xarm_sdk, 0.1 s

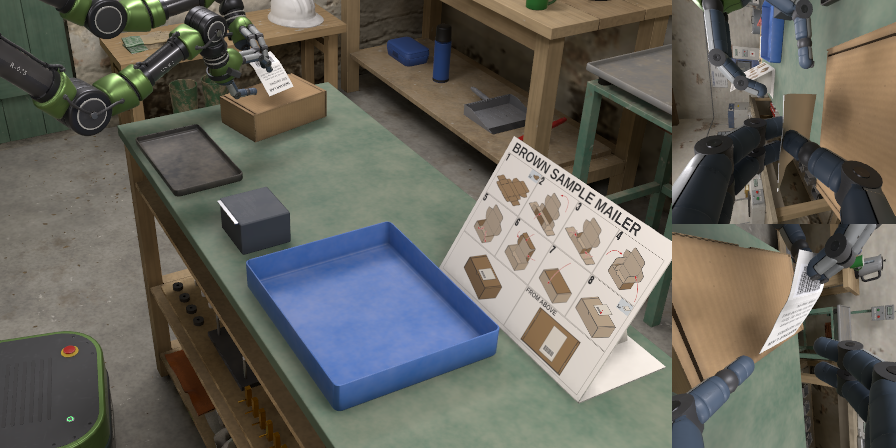R 723 148 1005, 74 43 -53, 53 12 84, 50, tips 0 -34 146, 12 33 147, -12 33 147. L 747 244 1020, 26 -93 -27, -6 26 -96, 0, tips 0 6 144, 12 -5 146, -12 -5 146. Base. Camera 401 -1859 1878, 21 81 -54, 97 -25 0
right.set_servo_cartesian([722.7, 148.3, 1004.9, 122.1, -7.8, 115.3])
right.set_gripper_position(338)
right.move_thumb(0.0, -34.0, 145.5)
right.move_index(11.5, 33.1, 146.9)
right.move_middle(-11.5, 33.2, 146.7)
left.set_servo_cartesian([746.9, 244.0, 1019.8, -105.6, 0.5, -164.7])
left.set_gripper_position(0)
left.move_thumb(0.0, 6.1, 143.7)
left.move_index(11.5, -5.0, 146.3)
left.move_middle(-11.5, -4.8, 146.3)
base.move(0.0, 0.0, 0.0)

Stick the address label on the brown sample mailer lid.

right.set_servo_cartesian([722.9, 147.7, 1005.2, 122.0, -7.9, 115.4])
right.set_gripper_position(339)
right.move_thumb(0.0, -34.4, 145.5)
right.move_index(11.5, 33.2, 146.8)
right.move_middle(-11.5, 33.3, 146.7)
left.set_servo_cartesian([746.1, 244.2, 1019.8, -106.0, 0.7, -164.7])
left.move_thumb(0.0, -13.5, 133.2)
left.move_index(11.5, 17.9, 132.9)
left.move_middle(-11.5, 17.2, 133.3)
base.move(-0.1, 0.2, 0.0)
